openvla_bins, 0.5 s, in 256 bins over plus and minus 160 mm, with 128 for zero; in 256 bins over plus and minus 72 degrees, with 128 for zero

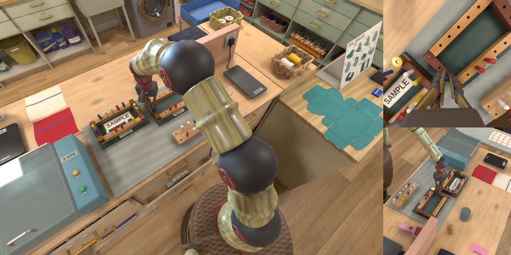R -206 -104 953, -1 50 86, 100 9 -4, 11. Camera 842, 0 -51 -86

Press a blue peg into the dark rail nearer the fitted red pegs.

126 123 124 128 128 128 50
